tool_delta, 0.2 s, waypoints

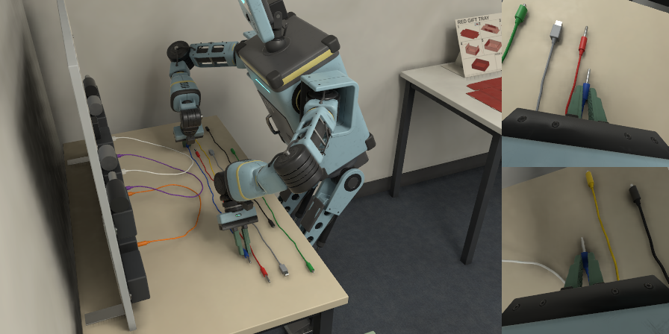R -289 991 1775, -20 82 54, 94 1 34, 11. L -46 991 1118, 20 82 -54, -94 0 -35, 12. Base. Camera 1007, -1 53 85, 100 3 0

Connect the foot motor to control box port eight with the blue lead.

R506499489501500501489 L507501490500500500489 B500500500
